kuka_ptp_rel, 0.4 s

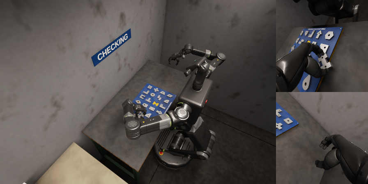R joints 95 106 -78 127 91 -67 13, 327 -419 1065, 0 0 -100, 98 17 0, 49, tips 15 15 124, 24 79 125, 6 78 126, -10 41 66, -21 39 60. L joints 99 54 -118 105 129 -66 -95, 344 204 901, 0 0 -100, 61 79 0, 46, tips 15 -14 125, 24 -75 125, 7 -75 125, -10 -40 61, -21 -40 55. Torso joints 310. Base. Camera -47 797 2050, 37 -54 -76, -84 -54 -3

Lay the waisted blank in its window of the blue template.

R: PTP_REL {A1 0.16, A2 -0.02, A3 0.26, A4 -0.05, A5 0.21, A6 -0.31, A7 -0.03}
L: PTP_REL {A1 -1.03, A2 -18.74, A3 4.11, A4 -1.46, A5 0.90, A6 -5.20, A7 -4.09}
L: GRIP(31.4)
L: SET_thumb({thumb_x -1.1, thumb_y 9.7, thumb_z 3.0})
L: SET_index({index_x 0.7, index_y -5.4, index_z 1.3})
L: SET_middle({middle_x 0.2, middle_y -4.6, middle_z 1.6})
L: SET_ring({ring_x 0.1, ring_y -1.0, ring_z -2.4})
L: SET_little({little_x -0.5, little_y 0.0, little_z -3.0})
SET_torso({t1 -1.6})
